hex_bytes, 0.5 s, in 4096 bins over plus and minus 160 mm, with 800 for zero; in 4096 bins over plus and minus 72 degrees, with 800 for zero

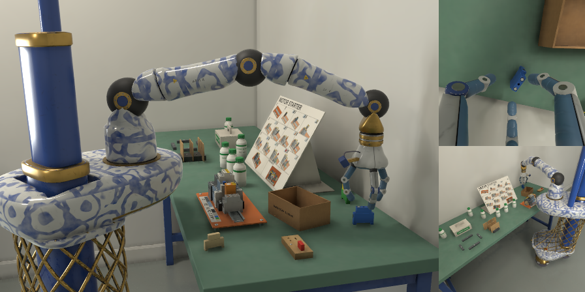R 379 437 1169, -1 100 1, 3 -1 100, 63, tips 0 -40 147, 34 20 147, -34 20 146. Base. Camera 516, -1 24 97, 100 2 0

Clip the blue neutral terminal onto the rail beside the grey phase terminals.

8207E78AD80C7F58008DF800800800800800800800800800800800800
